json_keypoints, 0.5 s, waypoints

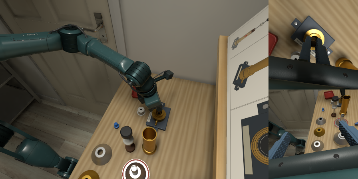R 443 -90 281, -22 88 -41, 97 26 3, 110. L 564 431 78, 30 17 -94, 49 -87 0, 12. Base. Camera 625 95 591, -28 58 -77, 94 35 -7
{"right": {"points": [469.8, -196.3, 330.3, 380.5, -106.8, 278.8, 506.1, -73.4, 283.3]}, "left": {"points": [528.6, 410.7, 190.6, 572.2, 416.9, 77.8, 556.6, 444.3, 77.7]}, "base": [0.0, 0.0, 0.000]}

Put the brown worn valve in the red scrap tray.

{"right": {"points": [469.6, -196.1, 330.4, 380.4, -106.6, 278.9, 505.9, -73.2, 283.4]}, "left": {"points": [453.3, 494.7, 183.2, 491.6, 512.9, 70.2, 472.9, 532.2, 70.1]}, "base": [-0.1, 0.1, 0.000]}
